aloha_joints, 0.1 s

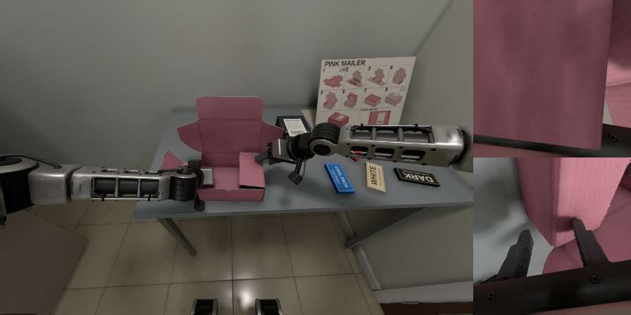R joints 79 48 -104 106 68 -32 60, 479 -96 91, 37 52 -77, -21 86 47, 50. L joints 62 38 -102 112 6 -72 97, 478 124 43, 75 0 -66, 0 100 0, 3. Torso joints 463. Base. Head 0 49. Camera 116 -1 514, 66 0 -75, 0 -100 0
[1.077, 0.662, -1.777, 1.948, 0.109, -1.263, 1.702, 0.02, 1.379, 0.840, -1.821, 1.854, 1.190, -0.558, 1.052, 0.45, 0.463, 0.000, 0.000, 0.000, 0.001, 0.849]

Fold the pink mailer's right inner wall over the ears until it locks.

[1.052, 0.648, -1.792, 1.924, 0.053, -1.255, 1.729, 0.00, 1.390, 0.724, -1.803, 1.873, 0.989, -0.774, 1.313, 0.45, 0.462, 0.000, 0.000, 0.000, 0.001, 0.849]
